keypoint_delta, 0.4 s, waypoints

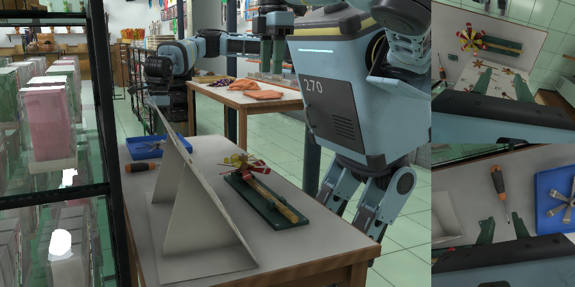R -197 298 1157, -6 100 -3, -38 1 93, 38. L 129 72 853, -1 100 -2, 32 -1 -95, 48. Base. Camera 432, -1 29 96, 100 2 0

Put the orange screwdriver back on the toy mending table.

R502489501501501500501501500 L500500500 B500500500
